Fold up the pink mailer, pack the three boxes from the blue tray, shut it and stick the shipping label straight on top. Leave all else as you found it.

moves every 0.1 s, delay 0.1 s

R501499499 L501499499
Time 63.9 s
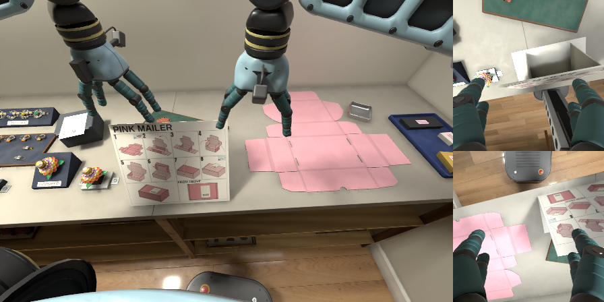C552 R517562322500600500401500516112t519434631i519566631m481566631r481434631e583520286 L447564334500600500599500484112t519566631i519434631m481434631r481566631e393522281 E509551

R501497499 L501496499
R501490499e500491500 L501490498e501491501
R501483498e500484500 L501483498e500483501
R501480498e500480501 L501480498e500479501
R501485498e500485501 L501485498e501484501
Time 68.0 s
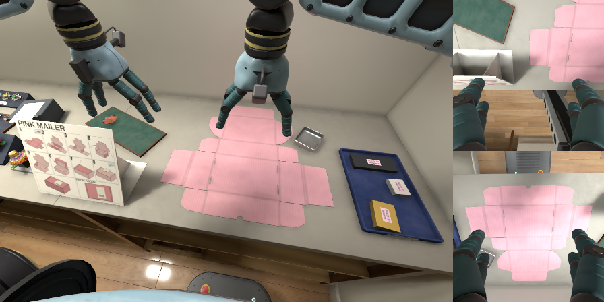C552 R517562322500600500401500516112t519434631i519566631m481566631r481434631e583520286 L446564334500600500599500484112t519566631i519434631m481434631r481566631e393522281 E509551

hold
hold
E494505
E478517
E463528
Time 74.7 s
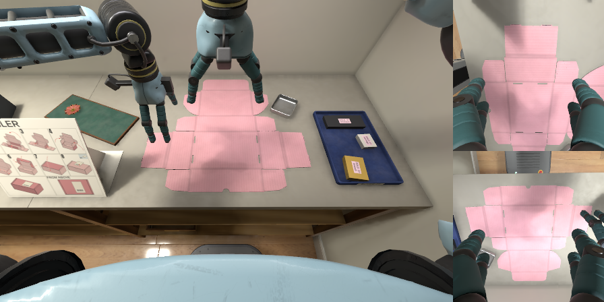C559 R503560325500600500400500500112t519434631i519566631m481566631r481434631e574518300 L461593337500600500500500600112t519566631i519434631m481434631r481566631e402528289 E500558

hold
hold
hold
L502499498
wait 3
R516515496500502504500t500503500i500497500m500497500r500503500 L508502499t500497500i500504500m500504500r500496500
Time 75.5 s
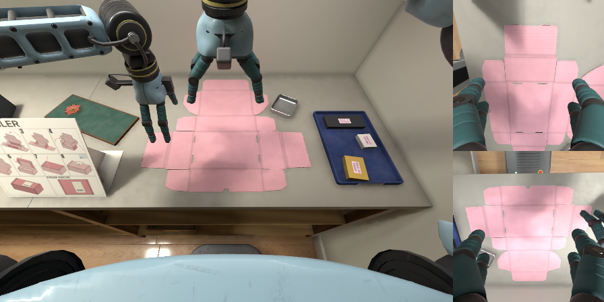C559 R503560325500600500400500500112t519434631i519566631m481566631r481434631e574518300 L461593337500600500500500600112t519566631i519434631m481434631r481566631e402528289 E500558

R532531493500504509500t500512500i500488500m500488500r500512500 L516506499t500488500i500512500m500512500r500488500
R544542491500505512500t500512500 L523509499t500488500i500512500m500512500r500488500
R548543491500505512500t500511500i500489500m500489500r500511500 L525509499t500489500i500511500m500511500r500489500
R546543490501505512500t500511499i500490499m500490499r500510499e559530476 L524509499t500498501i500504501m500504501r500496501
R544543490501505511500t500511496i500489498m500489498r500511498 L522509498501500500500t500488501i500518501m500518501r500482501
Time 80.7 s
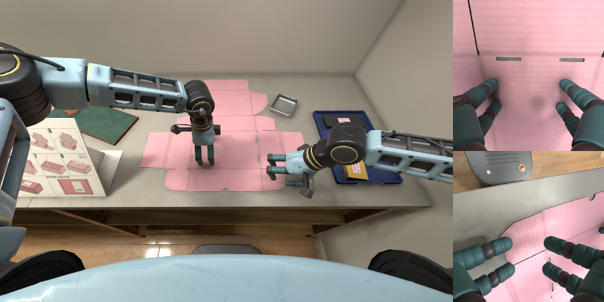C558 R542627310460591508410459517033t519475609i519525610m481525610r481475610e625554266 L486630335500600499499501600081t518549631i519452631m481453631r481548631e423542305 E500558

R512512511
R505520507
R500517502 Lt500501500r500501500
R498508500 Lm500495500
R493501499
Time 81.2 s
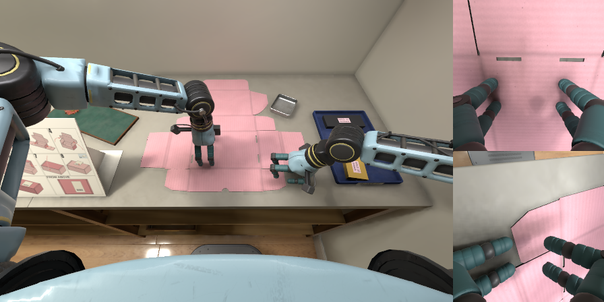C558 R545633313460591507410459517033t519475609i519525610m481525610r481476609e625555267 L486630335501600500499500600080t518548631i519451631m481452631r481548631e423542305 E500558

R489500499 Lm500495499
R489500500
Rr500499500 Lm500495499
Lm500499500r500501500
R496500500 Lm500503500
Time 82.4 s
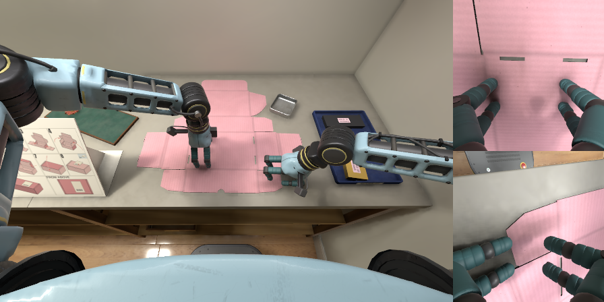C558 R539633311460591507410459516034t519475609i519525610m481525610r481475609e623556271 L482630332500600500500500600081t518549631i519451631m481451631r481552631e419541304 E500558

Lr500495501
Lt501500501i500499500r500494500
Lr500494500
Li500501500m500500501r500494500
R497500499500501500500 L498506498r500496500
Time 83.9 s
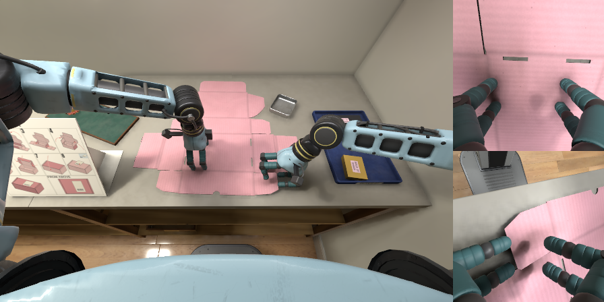C558 R537632310455587479413462531035t519474611i519525610m481525610r481475609e618558280 L481630331501600500500500600082t519549631i519451631m481452631r481547631e417542304 E500558

R492496500483493504500t500504498
R492498499489488502500e483502521 Lr500503500
R492499498495483501500t500504497e482500521 Li500501500
R492500498498479500500e480502521 Lt500498501
R492500497500478500500e480504519 Lr500504500
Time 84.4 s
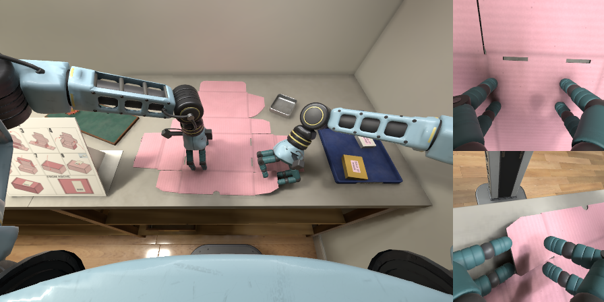C558 R535630309458578454409465523034t519475609i519525610m481525610r481475609e610559288 L481630331501600500500500600082t519549631i519451631m481452631r481547631e417541304 E500558

R493500497500477500500e480503518
R494500497501477500500t500503499e482500516 Lr500504500
R496500497502478501500 Lm500496500
R498499496506481502500
R499498496509485503500t500502500 Lt500498500m500496501r500499500
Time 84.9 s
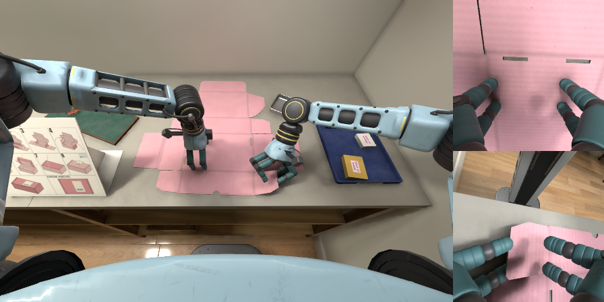C558 R535630307476579443407464490033t519476609i519525610m481525610r481475609e604559294 L481630331500600500500500600081t519549631i519451631m481452631r481550631e418541304 E500558

R500497495514492505500
R500496495517499507500
R498494496519506507500 Lr500499500
R495493497518510506500t500500501r500501500 Lr500499500
R492491499516514504500 Lt500499501r500498500
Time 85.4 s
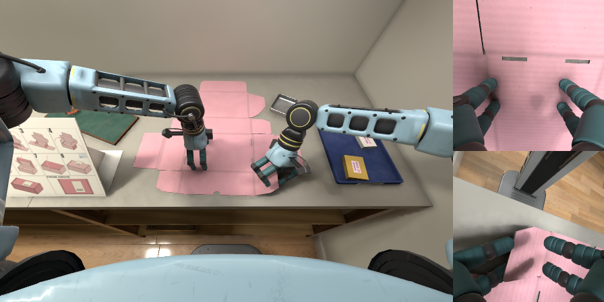C558 R535628305472588462411461476031t519477608i519525610m481525610r481474610e613556286 L481630331501600500500500600081t518548631i519451631m481451631r481550631e418541303 E500558

R488490501513517503500t500499501
R484489503510520501500t500499501r500502499
R481488504507521500500e500493500 Lr500499500
R473486504504519500500t500499500r500501499e493491510
R463486504502516501500r500501499
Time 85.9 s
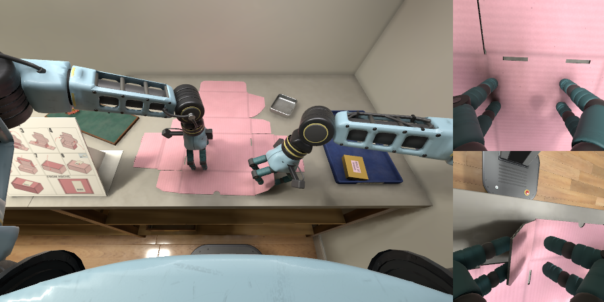C558 R527623307462592489408462497033t519476610i519525610m481525610r481475610e615554284 L481630331500600500500500600081t518549631i519452631m481452631r481548631e418541304 E500558

R455493503500510504500r500501499
R453503502500505507500
R458518502500502508500
R466528501500501507500
R479524500
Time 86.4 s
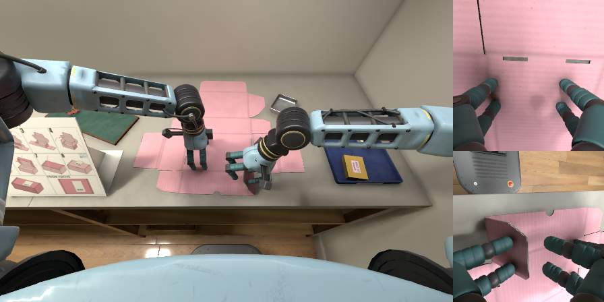C558 R510625308455589493411455506034t519475610i519525610m481525610r481475609e605558294 L481630331500600500500500600081t518549631i519452631m481452631r481548631e418541304 E500558

Lm500496500
R498505500
hold
Rr500500501 Li500499500
Rr500499501
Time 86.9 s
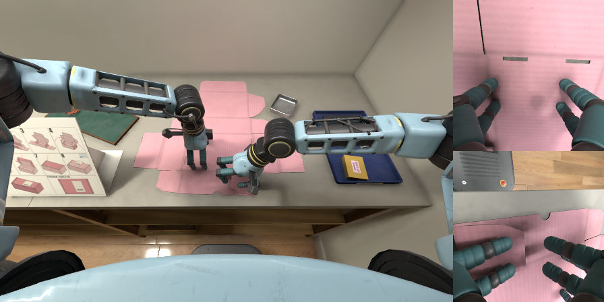C558 R506630308453588493412453506034t519475610i519525610m481525610r481476609e603560295 L481630331500600500500500600081t518549631i519452631m481451631r481548631e418541304 E500558

hold
Lt501499500
R500501501r500498501
Lt501499501i500500501
Lr500501500
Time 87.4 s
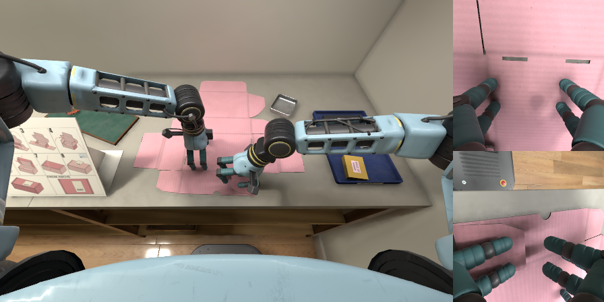C558 R506630308453588493412453506034t519475610i519525610m481525610r481476609e603560295 L481630331500600500500500600082t519548631i519451631m481451631r481548631e418541304 E500558

Rr500498501 Li500501500
hold
hold
R514485500500500497500 Lm500496501
R529470499500500495500
R544464498500500494500 Lt501499500
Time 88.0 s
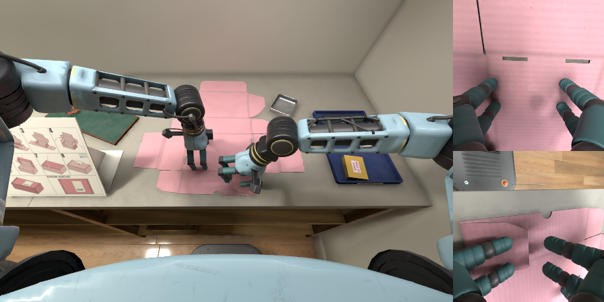C558 R511625308455589494411455506034t519475610i519525610m481525610r481475610e607557292 L481630331500600500500500600081t519548631i519451631m481451631r481549631e418541304 E500558

R549470501e533478468
R543483519501500497500r500501500e524485475
R533495538503500498500
R526502553505500499500
R523505557505499499500
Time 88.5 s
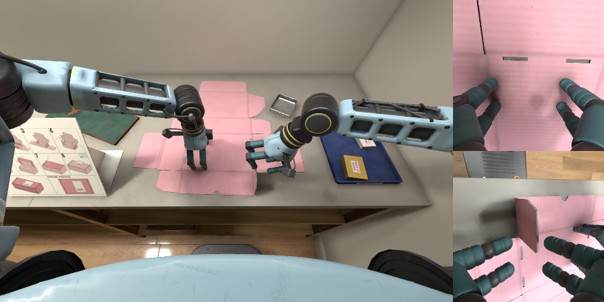C558 R529618319459591497409459505034t519475610i519525610m481525610r481475610e616552284 L481630331501600500500500600081t519549631i519451631m481452631r481549631e418542304 E500558

R522506558505498499500
R520508558504496499500
R518511558503493500500 Lt500499501
R515515559502490500500e473508526
R514518557501488500500
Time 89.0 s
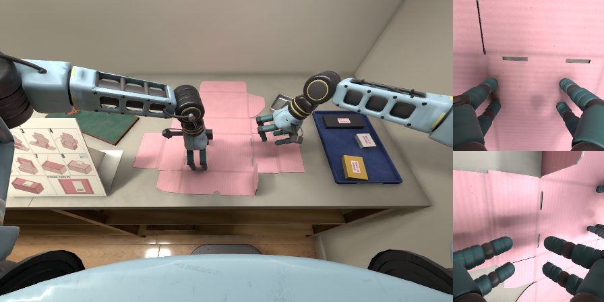C558 R538623348459591496409459493034t519475610i519525610m481525610r481475610e609555291 L481630331500600500500500600081t519549631i519451631m481452631r481549631e418541304 E500558

R511521552501489499500
R506525535501493499500
R501528517
R498521504 Lm500496500
R497511500
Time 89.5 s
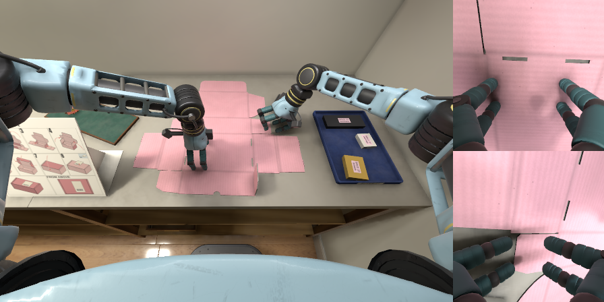C558 R541632359459591493410459486034t519475610i519525610m481525610r481475610e597561298 L481630331500600500500500600081t519548631i519451631m481451631r481549631e418541303 E500558

R494503500501500500500
R490501500
R490501500r500499500
hold
R494501500 Lt500499500
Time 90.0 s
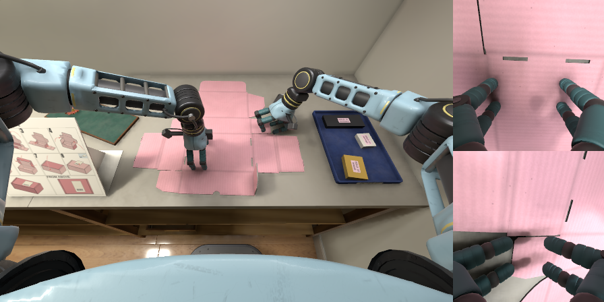C558 R539633359460591494410459486033t519475609i519525610m481525610r481474610e596562299 L481630331500600500500500600081t519549631i519451631m481452631r481549631e417541304 E500558

hold
hold
R495500499504499501500r500501500
R495499499508499502500
R496498498514499502500r500501499
R496498498518499503500e522495485 Lr500499500
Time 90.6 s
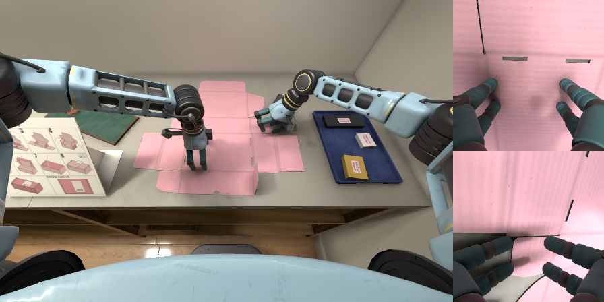C558 R538632359459591502410460482033t519475609i519525610m481525610r481473611e600561296 L481630331500600500499500600081t519549631i519451631m481451631r481549631e417541303 E500558

R496497498521500504500r500503498
R495496498522501504500 Lm500495501
R494496499523501504500t500499501r500503497
R494496499522502503500
R493497500517507502500r500503497 Lr500500501
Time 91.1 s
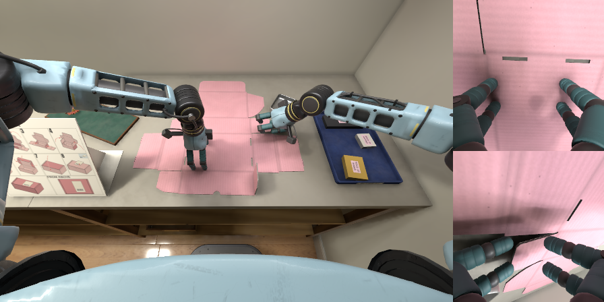C558 R538631360455583533411464471033t519475609i519525610m481525610r481475610e610560288 L481630331500600500499500600081t519549631i519451631m481451631r481549631e417541304 E500558

R492498500511512502500t500499501
R492499501506517502500
R491500502502520501500
R492500503501522501500
R492500504500523501500 Lm500495500
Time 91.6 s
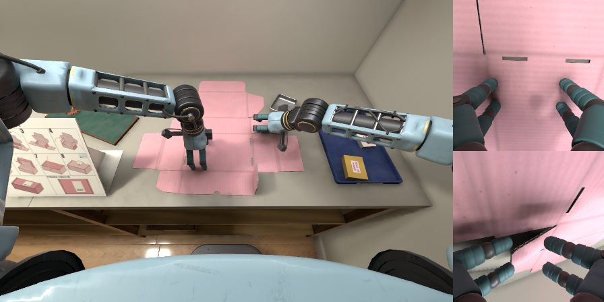C558 R536630361466579552407465492034t519475610i519525610m481525610r481475609e611562287 L481630331501600500499500600081t519548631i519451631m481451631r481549631e417541303 E500558

R494500505500523501500 Lt500500501
R495500505498522501500t500500499r500502499e487506511
R498499505495519502500 Lr500500499
R499499505491515504500 Lt499500500
R501498505487508506500
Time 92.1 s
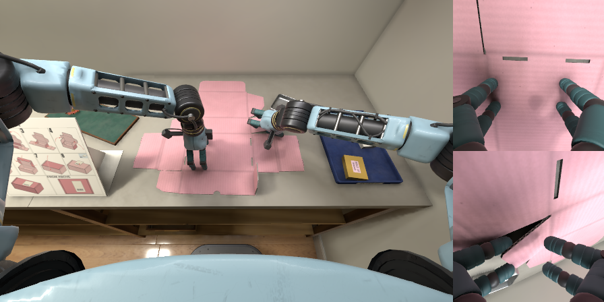C558 R536630364481582554411463525034t519475609i519525610m481525610r481476609e607564291 L481630331500600500499500600081t519549631i519451631m481451631r481548631e418541304 E500558

R501497506483501507500
R499495505482494507500
R496493504482490507500
R492490501485486506500r500499501
R488489500487483504500
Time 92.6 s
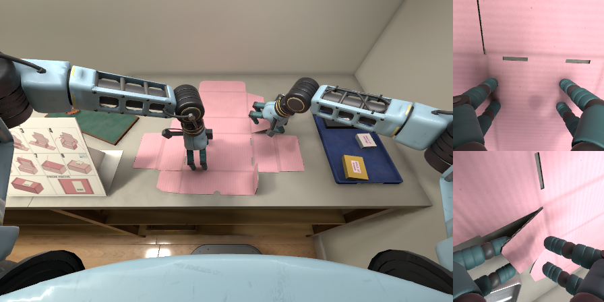C558 R535628365470590531412461526034t519475609i519525610m481525610r481476608e604562294 L481630331500600500499500600081t518549631i519451631m481451631r481549630e418541303 E500558

R484488498490480502500r500499502
R480487497492479500500t500501500r500499501
R472486497496480500500
R463487497498484501500
R455493499500490504500
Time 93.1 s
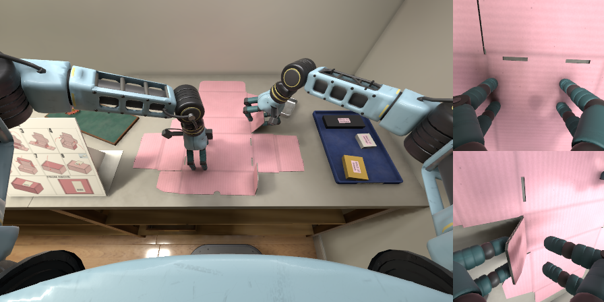C558 R525622363462592511408461503034t519475610i519525610m481525610r481475610e595562300 L481630331500600500499500600081t518549631i519451631m481451631r481549630e418541303 E500558

R453503500500495506500e473506512 Li500500501
R458518501500498507500e474512509
R466529501500500506500e477516505
R479525500 Lt500500501
Lr500500501
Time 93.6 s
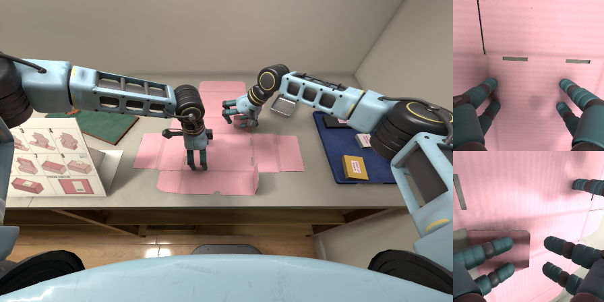C558 R508629363454588508411454499033t519476609i519525610m481525610r481475610e584567303 L481630331500600500499500600082t518549631i519451632m481451631r481549630e418541303 E500558

R498503500501500501500t500499500 Li500500499
hold
hold
R515484500500500497500
R532469500500500494500 Lt501500500
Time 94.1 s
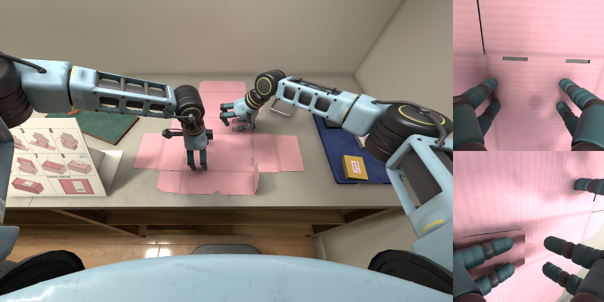C558 R509628363454588509411454498033t519475609i519525610m481525610r481475610e585566303 L481630331500600500499500600081t519549631i519451631m481451631r481549631e418541303 E500558

R548464499500499494500
R555471495499499496500 Lm500495500
R557482485496496498500
R556492474494494499500e538492477 Lt500500499
R555500466493492499500
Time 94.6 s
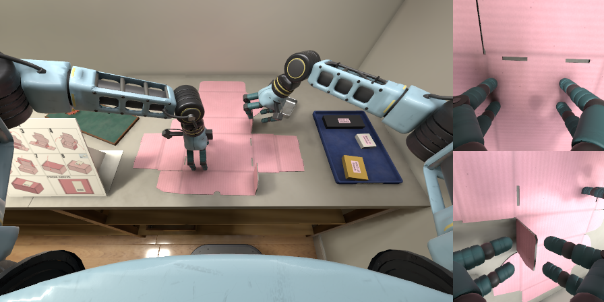C558 R532617358459591505409459496034t519475609i519525610m481525610r481475610e602560296 L481630331501600500499500600081t519548631i519451631m481451631r481549631e418541303 E500558

R554504464494491499500
R554510464495491499500 Lt500500501
R553516465497492499500 Li500501501
R551522466498493500500
R545526470499494500500 Lt499500501m500495501
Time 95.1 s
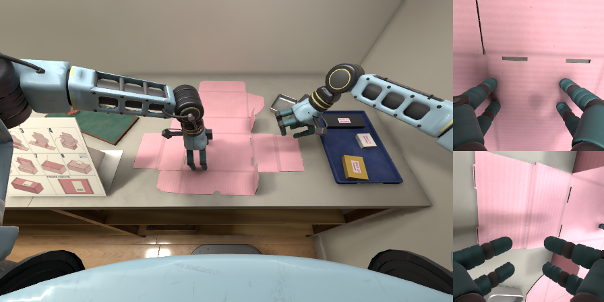C558 R556622342459591495410459487034t519475609i519525610m481525610r481475610e617560280 L481630331501600500499500600082t519549631i519451631m481451631r481549631e418541303 E500558

R529531480
R511533491499498499500
R501524498e497505503 Lr500499500
R498512500e497500505 Lm500494500
R494503500
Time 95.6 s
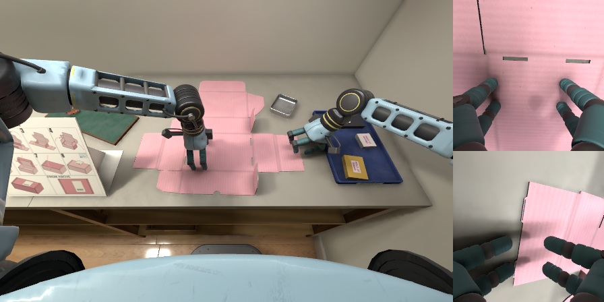C558 R563633338460591493410459484033t519475609i519525610m481525610r481475609e619562276 L481630331500600500499500600081t518549631i519451631m481451631r481549631e418541304 E500558

R489501500
R489501500
hold
R493501500
Li500501500
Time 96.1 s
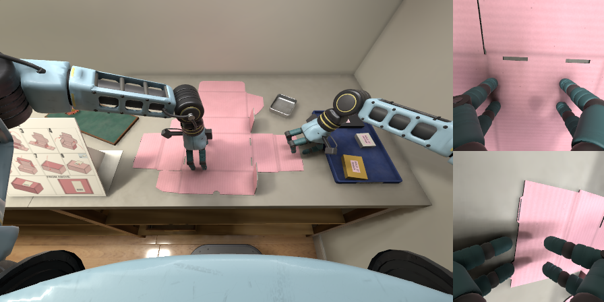C558 R561633338460592494410460485034t519475609i519525610m481525610r481474610e619562277 L480630331500600500499500600081t519549631i519451631m481452631r481549631e417541304 E500558

hold
R494501500500499501500 Li500501499
R494501500503498502500 Lt500500499
R495499500508498502500 Lm500494500
R495498499514498503500r500501500 Li500499500
R495497499518499504500
R495497499521500504500 Lt500500501
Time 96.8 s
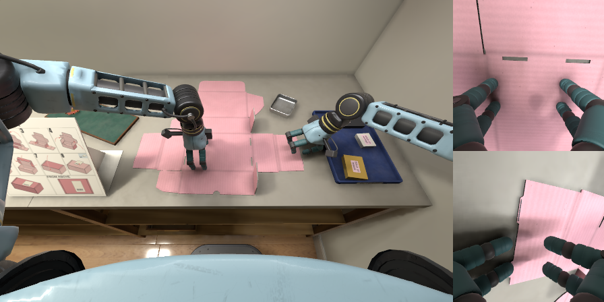C558 R561633338458591504411460480033t519475609i519525610m481525610r481473611e622561271 L481630331501600500499500600081t519549630i519452631m481451631r481549631e417541304 E500558

R495497499522500504500t500499501r500503497
R495496499522501504500r500504497
R494496500521502504500t500499502r500504497
R493497500517507503500r500504497
R493498501512511502500t500498502r500504497
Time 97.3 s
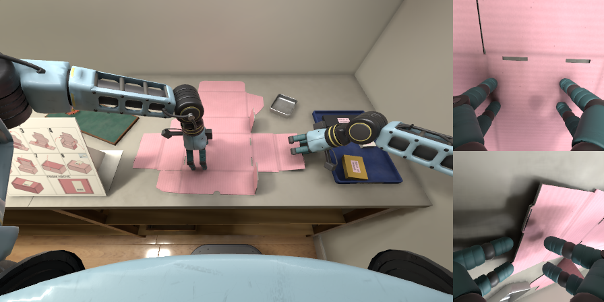C558 R561631338455582535412464470033t519476609i519525610m481525610r481474610e627559260 L481630331500600500499500600082t519549631i519451631m481451631r481549631e417541304 E500558

R492499502507516501500
R491500502503519501500
R491500503501522501500
R492500504500523501500 Lt499500500
R493500504500523501500 Lt499500500
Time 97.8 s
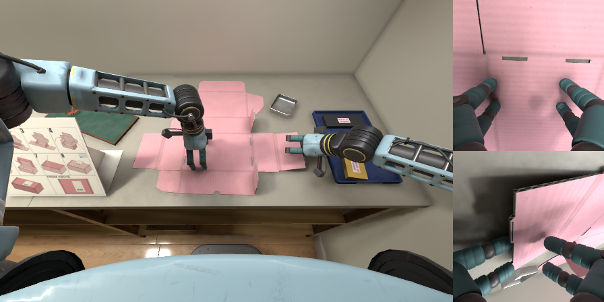C558 R560630340467579552406466493034t519475610i519525610m481525610r481475610e627560260 L481630331500600500499500600082t519549631i519451631m481451631r481549631e417541304 E500558

R494500505499522501500 Lt499500501
R496499504497520502500
R498499504493517504500t500499500r500504498
R498497502488510506500
R496495501484502508500t500501499
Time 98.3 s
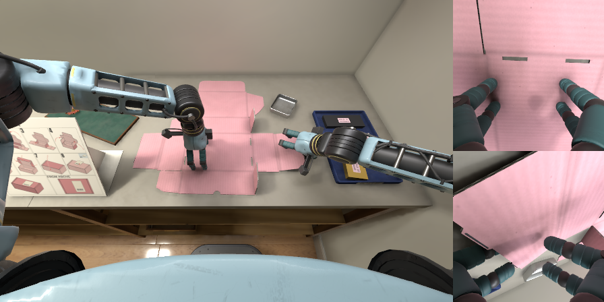C558 R560630342482581555410464524035t519474610i519525610m481525610r481476609e625563264 L481630331500600500499500600082t518549631i519451631m481451631r481548631e418541304 E500558

R495493501482497509500
R493491500481494509500r500501500
R489487500481490507500
R486482500483486505500t500502498r500499503
R482478499485483504500t500502499i500498499m500498499r500500503e491495521
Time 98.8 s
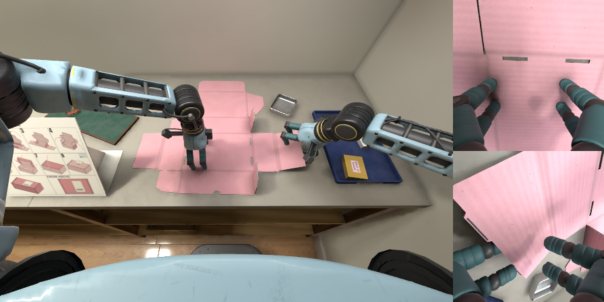C558 R557626341468591527412461527035t519473611i519525610m481525610r481479605e623561269 L481630331500600500499500600082t518549631i519451631m481451631r481548631e417541304 E500558

R478475497487481502500t500504498i500495498m500495498r500502503
R474471495489480501500t500506497i500493496m500493496r500504501
R471468494492480500500
R467465493495484500500t500498500i500504502m500504502r500494503 Lt500499500
R461464493498488501500r500492504
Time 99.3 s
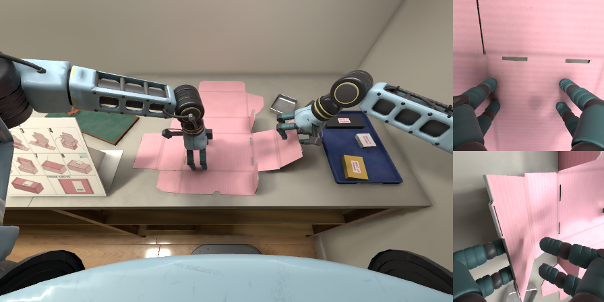C558 R548614338462593505408462509025t519478609i519519606m481519606r481481606e618559279 L481630331500600500499500600082t518548631i519451631m481451631r481548631e418541304 E500558

R455467493r500492504
R451471495500497502500r500495502 Lt499500500m500495501
R448479496500499504500r500499500e478496525 Lr500501500
R450485498500500504500r500501499
R465492498500500503500
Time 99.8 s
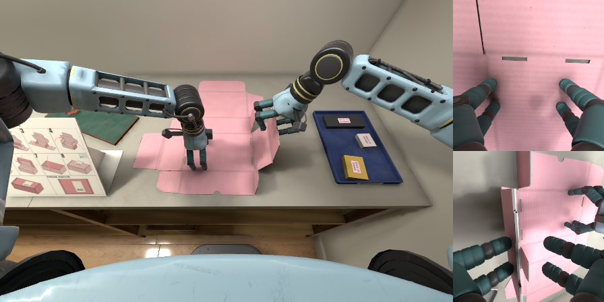C558 R527601336459591501409459501034t519475610i519524610m481524610r481474610e609557290 L481630331501600500499500600082t518549631i519451631m481451631r481548631e418541303 E500558

R483497499r500501499 Lm500495500
hold
R499500500
hold
R502500500
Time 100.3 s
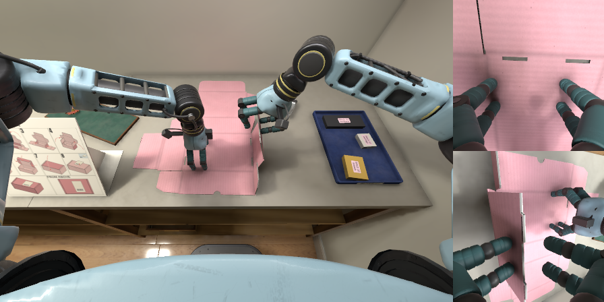C558 R521600336458591501409458502034t519475610i519525610m481525610r481475610e607557292 L481630331501600500499500600082t518549631i519451631m481451631r481549631e418541303 E500558

R515501500500500499500
R531501500500500498500t500501500r500501500 Lt500500501
R542502500500500497500 Lm500496500
R545501500500500495500
R544497500499500493500 L499506498
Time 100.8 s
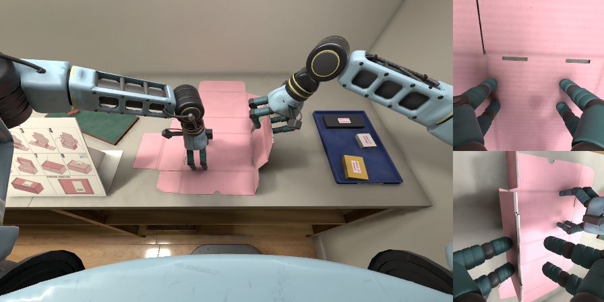C558 R534600336461592501408461501033t519475610i519525610m481525610r481475610e613557286 L481630331500600500499500600082t519549631i519451631m481452631r481549631e418541304 E500558

R541493500499500491500 L499501498
R527493499499500493500 L499500498
R513496498t500499500 Lt500499500m500498500
R503498498500500498500r500499500 Lt500498500i500505501m500503501r500495501
L499500498t500495500i500511501m500510501r500490501
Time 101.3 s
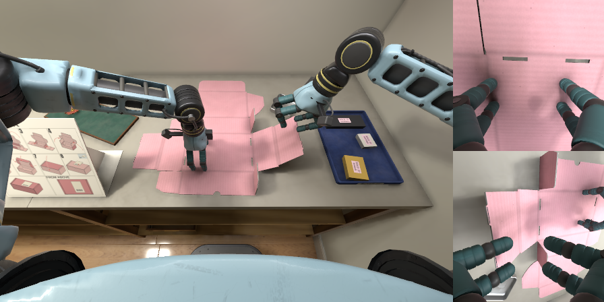C559 R546598335468595500405468502033t519475610i519525610m481525610r481476610e617555281 L481630330500600500499500600082t519549632i519451631m481449631r481549631e418541303 E500558

Lt500493500i500513500m500513500r500487500
L499500499t500495500i500508500m500510500r500492500
Lt500504499i500492499m500497499r500507499
Li500490500m500493499r500512499
Lt500505500m500491499r500512499
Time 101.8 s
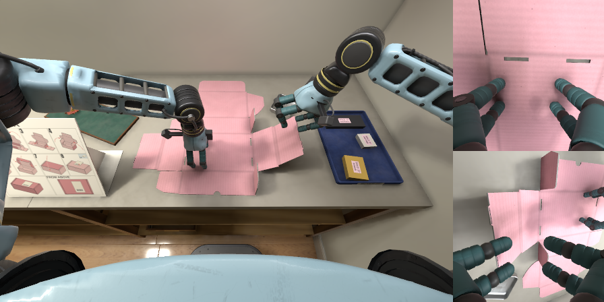C559 R546598335469595500405469502034t519475610i519525610m481525610r481475610e617555281 L481630330500600500500500600072t519545631i519457631m481456631r481543631e418541303 E500558

Lm500493499r500504500
R499497499e499494501 L500497498m500498500e502494500
R499490499e499487501 L499490499m500501500r500498500e502488501
R500480499e499479501 L499480499e502480501
R500473498e499474501 L499472499r500499500e501474500
